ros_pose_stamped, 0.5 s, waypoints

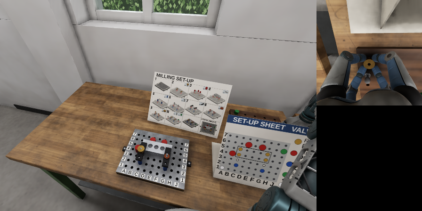R 610 -359 901, 0 0 -100, 70 71 0, 30, tips 0 -25 157, 24 0 158, 0 24 158, -24 0 158. Base. Head 14 43. Camera 20 184 1552, 71 18 -68, 25 -97 0
pose: {position: {x: 0.6098, y: -0.3594, z: 0.9006}, orientation: {x: 0.381, y: 0.925, z: 0.000, w: 0.001}}
gripper: {position: 0.0297}
thumb: {thumb_x: 0.0000, thumb_y: -0.0249, thumb_z: 0.1575}
index: {index_x: 0.0241, index_y: 0.0000, index_z: 0.1582}
middle: {middle_x: 0.0000, middle_y: 0.0238, middle_z: 0.1582}
ring: {ring_x: -0.0240, ring_y: 0.0000, ring_z: 0.1580}
base: {forward: 0.0000, left: 0.0000, turn_left: 0.000}
head: {pan: 0.249, tilt: 0.751}

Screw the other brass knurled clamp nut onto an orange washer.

pose: {position: {x: 0.6099, y: -0.3596, z: 0.8998}, orientation: {x: 0.382, y: 0.924, z: 0.001, w: 0.001}}
gripper: {position: 0.0115}
thumb: {thumb_x: 0.0000, thumb_y: -0.0110, thumb_z: 0.1522}
index: {index_x: 0.0050, index_y: 0.0000, index_z: 0.1484}
middle: {middle_x: 0.0000, middle_y: 0.0052, middle_z: 0.1484}
ring: {ring_x: -0.0060, ring_y: 0.0000, ring_z: 0.1491}
head: {pan: 0.247, tilt: 0.752}
